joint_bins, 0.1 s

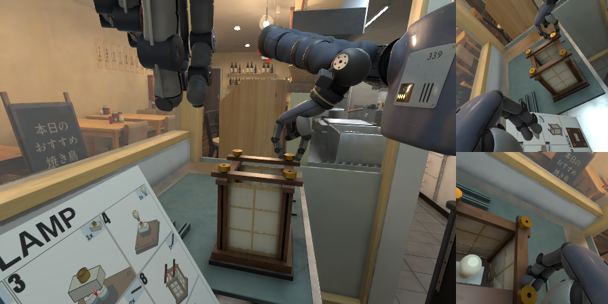R joints 103 10 -105 131 76 -105 155, 358 -45 239, 0 0 -100, 82 -58 0, 23, tips 15 27 125, 24 64 125, 7 66 125, -10 43 56, -22 42 51. L joints 88 60 -65 72 119 -102 -69, 521 370 384, 0 0 -100, 0 100 0, 20, tips 15 -29 124, 24 -65 125, 6 -64 125, -10 -40 66, -21 -39 60. Torso joints 761. Base. Camera 482 520 380, 4 -97 -24, -100 -5 2

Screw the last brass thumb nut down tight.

128 128 128 128 128 128 128 82 128 128 128 128 129 128 128 128 128 128 127 130 128 127 129 128 128 128 128 128 128 128 54 128 128 128 128 128 128 128 128 128 128 128 128 128 128 128 128 128 128 128
